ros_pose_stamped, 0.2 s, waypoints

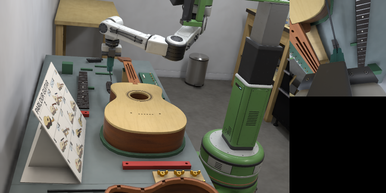R 771 116 998, 1 0 -100, 100 -1 0, 3. Base. Camera 942 1785 1624, -20 -89 -41, -98 16 12
pose: {position: {x: 0.7711, y: 0.1158, z: 0.9981}, orientation: {x: 0.710, y: 0.704, z: 0.002, w: 0.001}}
gripper: {position: 0.0028}
base: {forward: 0.0000, left: 0.0000, turn_left: 0.000}

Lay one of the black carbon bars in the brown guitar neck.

pose: {position: {x: 0.7265, y: 0.0801, z: 1.0037}, orientation: {x: 0.709, y: 0.705, z: -0.002, w: -0.002}}
gripper: {position: 0.0005}
